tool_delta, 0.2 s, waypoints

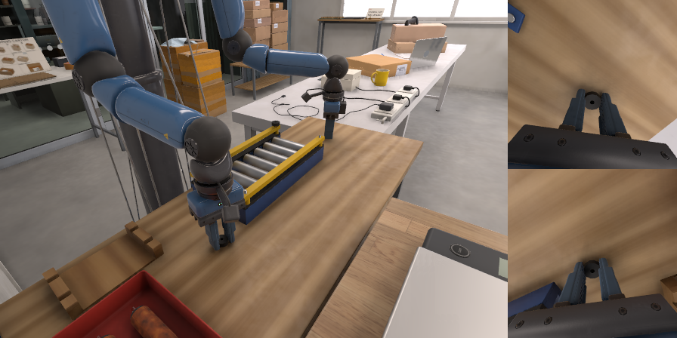R -82 417 417, 0 100 0, -83 0 -56, 24. L 248 417 912, 0 100 0, 25 0 97, 25. Base. Camera 435, -2 52 85, 100 4 0

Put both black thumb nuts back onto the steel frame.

R500500493500500500491 L500500490500500493489 B500500500
